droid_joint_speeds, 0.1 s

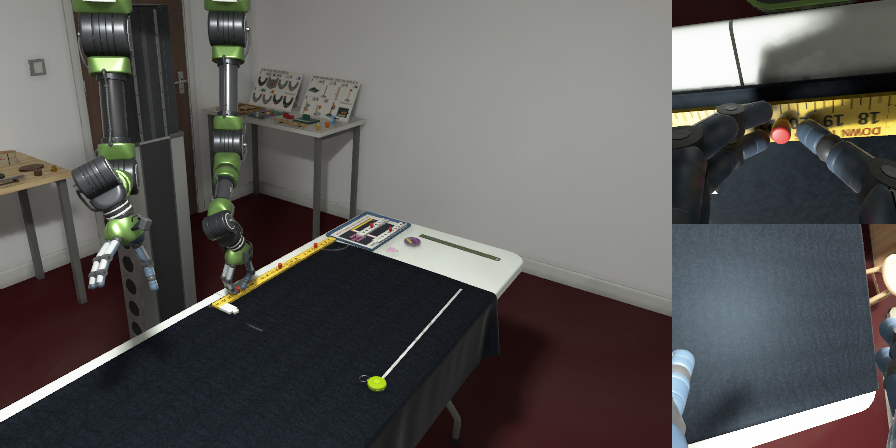R joints 40 11 104 27 -106 43, 520 -532 309, 47 -40 -79, 0 -89 46, 126, tips 0 -75 146, 12 74 147, -12 74 147. L joints -51 14 55 -27 -94 -46, 371 -63 32, -1 -6 -100, 19 98 -7, 18, tips 0 18 145, 12 -17 147, -12 -17 147. Torso joints 767. Base. Camera 1460 -1109 903, -52 75 -40, 81 58 3

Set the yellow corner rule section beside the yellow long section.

[0.00, 0.00, 0.00, 0.00, 0.00, 0.00, 0.00, 0.000, 0.000, 0.000, 0.000, 0.000, 0.000, 0.000, 0.000, 0.000, -0.01, -0.03, 0.11, 0.00, -0.07, -0.03, 0.84, 0.000, 0.000, 0.000, 0.000, 0.000, 0.000, 0.000, 0.000, 0.000, 0.000, 0.000, 0.000, 0.00]
